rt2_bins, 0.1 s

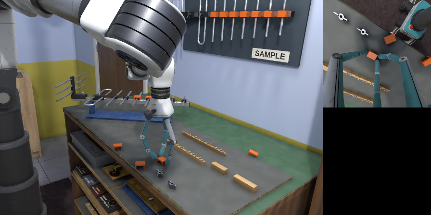R 388 -293 28, 0 0 -100, 4 100 0, 31, tips 0 -43 200, 10 6 199, -10 5 199. Base. Camera -85 -903 453, 59 75 -32, 79 -61 2

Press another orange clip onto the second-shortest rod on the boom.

0 128 128 128 128 128 128 211 128 128 128 128 128 128 128 128 128 128 128 128
